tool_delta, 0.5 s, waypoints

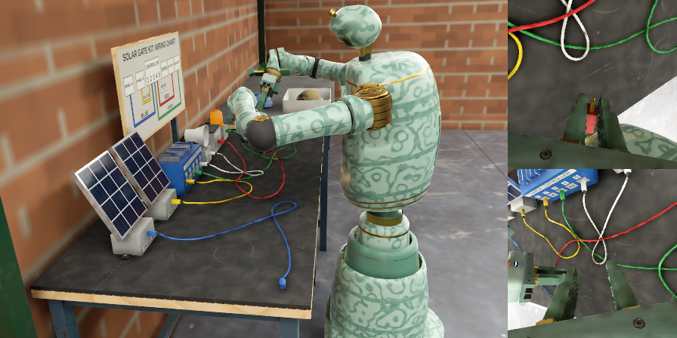R 5 407 1668, -37 80 -47, 2 51 86, 34. L 14 509 1504, 31 88 34, 60 -47 65, 13. Base. Camera 1465, -1 36 93, 100 4 0

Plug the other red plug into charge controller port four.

R472418584522509522500 L555474458467539447487
